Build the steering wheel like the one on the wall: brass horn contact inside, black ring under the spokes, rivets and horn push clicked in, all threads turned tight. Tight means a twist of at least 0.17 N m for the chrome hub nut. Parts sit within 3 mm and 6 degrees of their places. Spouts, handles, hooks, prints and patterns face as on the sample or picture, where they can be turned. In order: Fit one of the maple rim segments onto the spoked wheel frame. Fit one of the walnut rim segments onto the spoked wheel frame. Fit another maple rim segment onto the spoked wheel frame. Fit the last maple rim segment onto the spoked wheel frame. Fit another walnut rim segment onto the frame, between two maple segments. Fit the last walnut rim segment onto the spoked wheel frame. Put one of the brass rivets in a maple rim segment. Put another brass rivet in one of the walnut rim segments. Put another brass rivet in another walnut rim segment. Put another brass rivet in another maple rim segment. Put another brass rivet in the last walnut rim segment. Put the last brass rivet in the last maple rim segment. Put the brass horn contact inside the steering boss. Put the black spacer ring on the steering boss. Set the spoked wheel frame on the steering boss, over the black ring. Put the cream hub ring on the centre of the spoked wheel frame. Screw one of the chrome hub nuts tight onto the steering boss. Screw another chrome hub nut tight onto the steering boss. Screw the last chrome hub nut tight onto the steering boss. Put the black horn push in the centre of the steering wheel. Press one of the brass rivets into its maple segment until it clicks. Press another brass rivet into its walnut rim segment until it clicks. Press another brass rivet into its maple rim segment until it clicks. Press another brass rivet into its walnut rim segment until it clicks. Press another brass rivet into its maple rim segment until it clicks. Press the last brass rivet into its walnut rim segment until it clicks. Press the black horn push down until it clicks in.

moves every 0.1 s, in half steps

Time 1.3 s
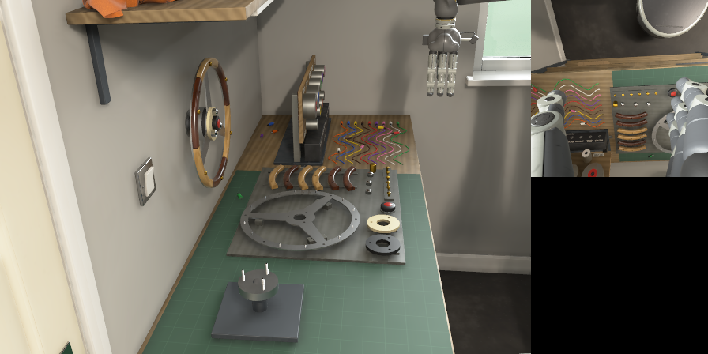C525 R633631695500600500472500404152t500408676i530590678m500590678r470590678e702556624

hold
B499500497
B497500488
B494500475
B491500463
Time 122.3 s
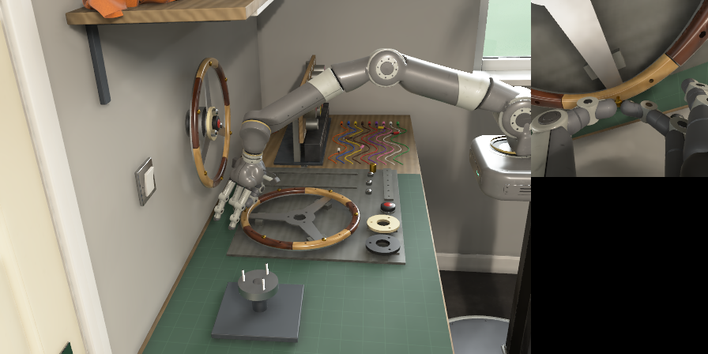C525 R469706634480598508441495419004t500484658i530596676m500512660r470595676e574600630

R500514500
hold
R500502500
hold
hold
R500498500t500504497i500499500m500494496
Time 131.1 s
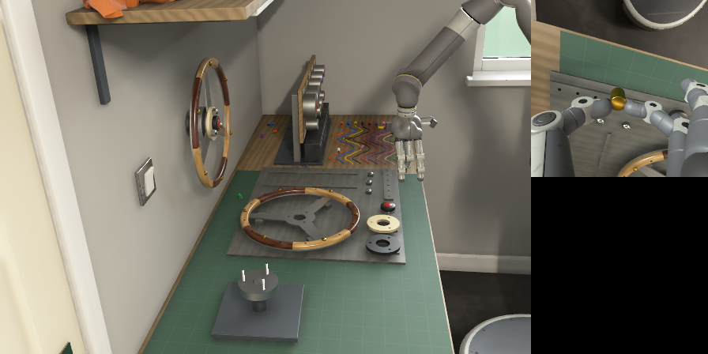C525 R604695675500600500504500400016t500478658i530595676m500517661r470595676e668555652

B481499518
R499502502 B493500509
B499500512
R497500501 B498500526
B496499543
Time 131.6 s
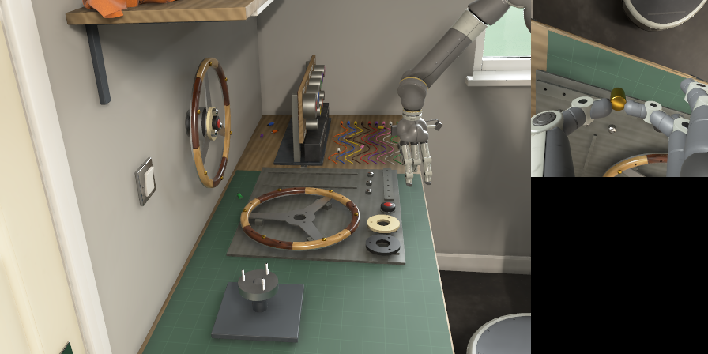C525 R604695668500600500511500401016t500478658i530595676m500517661r470595676e671555649

R502498496 B494499555
B493499563
B492499567
B492499568
B492499564
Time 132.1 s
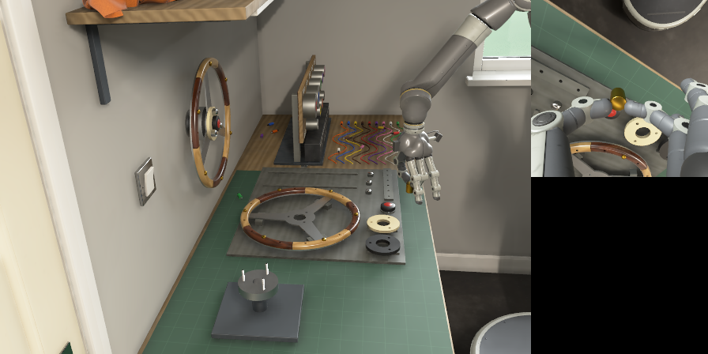C525 R599695637500600500535500406016t500478658i530595676m500517661r470595676e668555635

B494499556
B495499546
B496499533
B498499518
R501500503 B503500505
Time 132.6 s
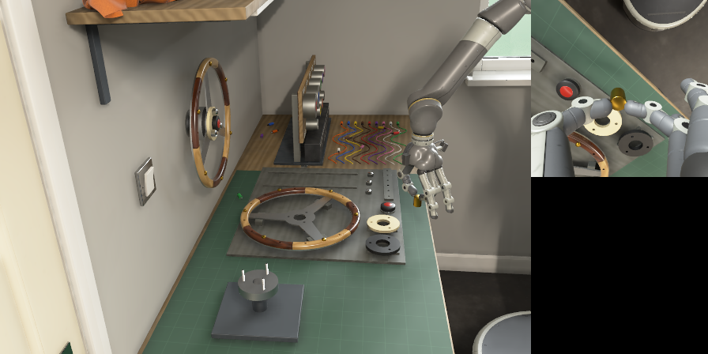C525 R600695617500600500549500413016t500478658i530595676m500517661r470595676e669555626

R498500504 B511500500
B523500500
B535500502
B544500504
B552500504
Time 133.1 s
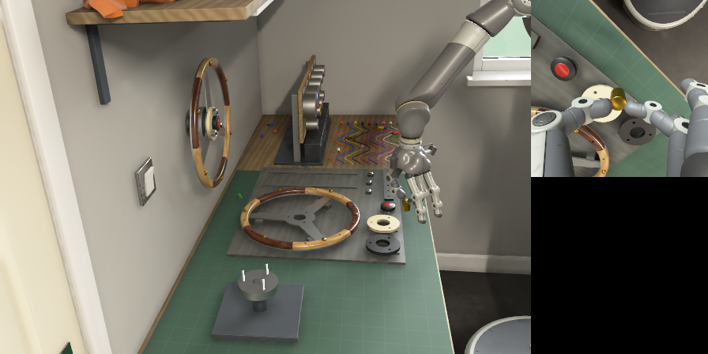C525 R588695610500600500548500412016t500478658i530595676m500517661r470595676e657555618

B558500504
B562500503
B564500502
B563500502
B560500502
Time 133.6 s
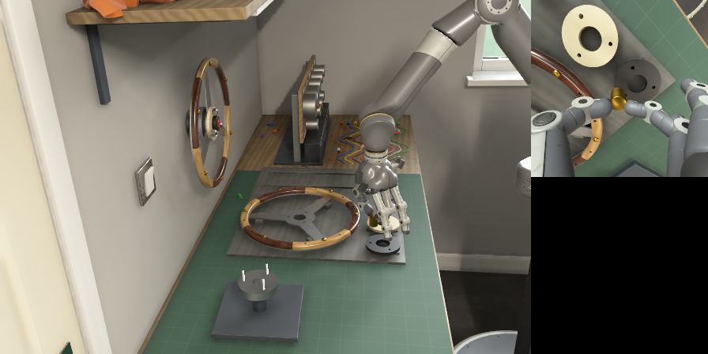C525 R560695590500600500549500413016t500478658i530595676m500517661r470595676e629555598

B555500502
B548500502
B539501501
B528501501
B517500499
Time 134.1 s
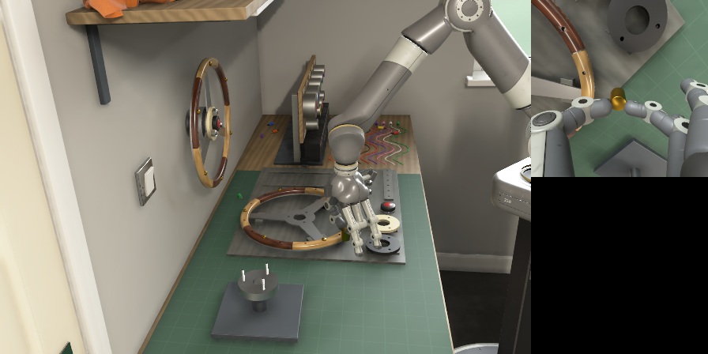C525 R540695575500600500549500413016t500478658i530595676m500517661r470595676e609555583

hold
hold
hold
hold
hold
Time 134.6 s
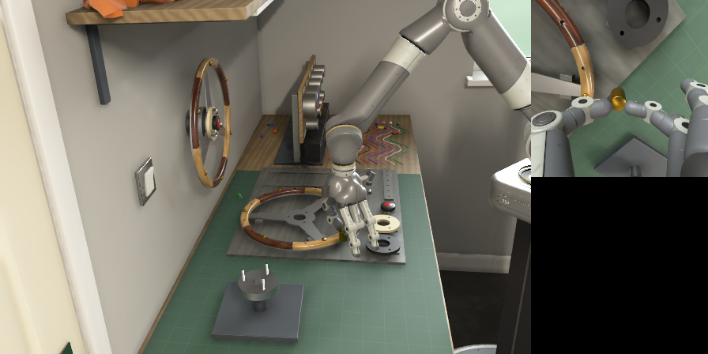C525 R539695574500600500549500413016t500478658i530595676m500517661r470595676e608555583

hold
R500478500
R497456496
R485434484500506500500
R468420469500512500500
